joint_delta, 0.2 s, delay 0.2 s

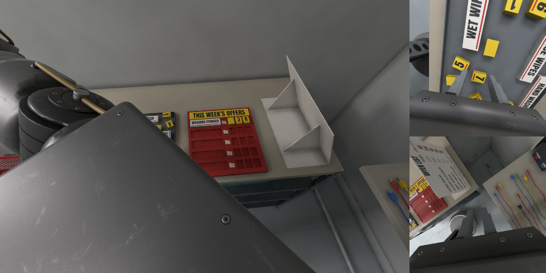R joints -55 147 68 82 -75 26 113, 623 -274 471, 23 19 -96, 47 -88 -6, 20. L joints 52 104 -119 128 -26 -26 56, 102 528 75, 0 0 -100, 62 78 0, 48. Torso joints 838. Base. Head 44 58. Camera 99 48 720, 38 37 -85, 70 -72 0

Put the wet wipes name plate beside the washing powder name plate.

R500500500501500499501500 L489574347420678597330500 B500500500 E499500
